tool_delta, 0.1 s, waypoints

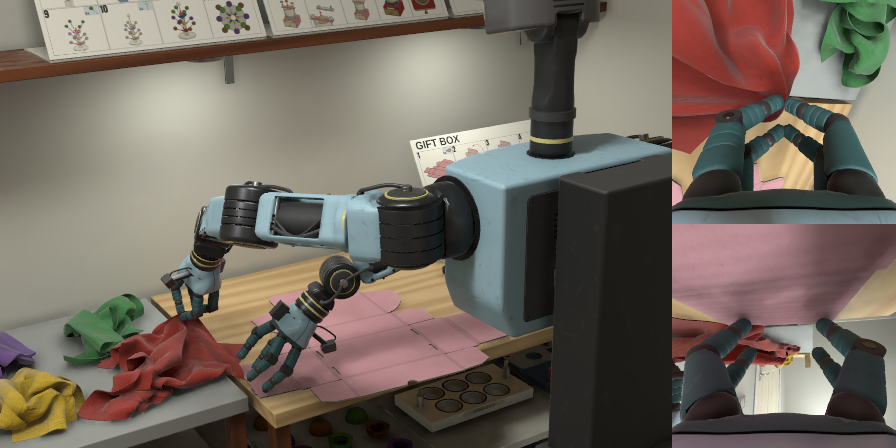R -168 797 1558, -70 69 -20, 29 1 -96, 66, tips 19 -41 131, 19 41 131, -19 41 131, -19 -41 131. L -312 766 1756, -33 88 33, -61 -47 64, 0, tips 16 6 129, 19 -8 130, -19 -5 128, -19 5 129. Base. Camera 827, -1 32 95, 100 3 0

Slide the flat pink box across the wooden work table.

R509501506499501501508t502500500i500509500m500500500r500500500 L497515490499500500500t502479486i500537473m500531476r500468476 B501500500
